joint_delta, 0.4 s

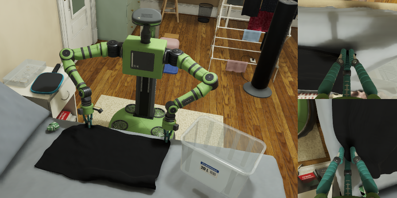R joints 82 67 -116 115 -117 48 -60, 425 -278 15, 23 12 -97, 85 45 26, 19. L joints 87 54 -118 112 65 -58 97, 445 239 25, 17 0 -98, -50 86 -9, 9. Torso joints 440. Camera 1692 281 1222, -80 -11 -58, -18 98 6

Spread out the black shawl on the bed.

R485510503504462465519489 L497496498492510499493496
